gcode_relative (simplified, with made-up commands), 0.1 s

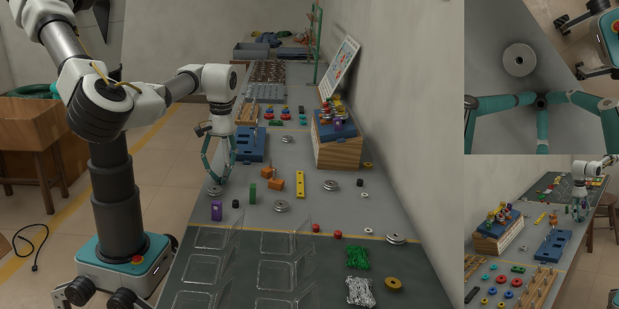R 407 -39 15, 0 0 -100, -58 82 0, 12, tips 0 -14 198, 10 6 198, -10 7 198. Base. Camera 740 -943 544, -29 86 -42, 95 32 0

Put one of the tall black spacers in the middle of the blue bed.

G91 G1 X0.8 Y8.7 Z3.4 A0.0 B0.0 C0.0 S0.0
